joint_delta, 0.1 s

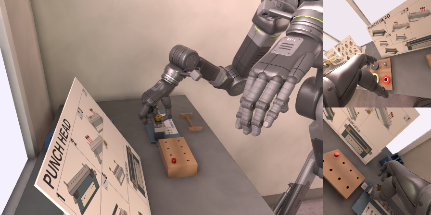R joints -4 28 11 122 22 -83 14, 387 -357 77, 0 0 -100, 99 -16 0, 17, tips 17 24 106, 17 69 108, 7 44 74, -10 40 66, -21 39 59. L joints 91 25 -86 120 56 -95 92, 413 28 258, 0 0 -100, -100 0 0, 96, tips 15 12 123, 21 -106 124, 4 -106 125, -13 -107 122, -28 -104 102. Torso joints 369. Base. Camera 811 280 462, -53 -75 -40, -82 58 -1

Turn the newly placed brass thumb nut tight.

R497501503501503502498499t501500500i500500499m500500499r500501500l499500500 L501496500501501497503500 B501500500
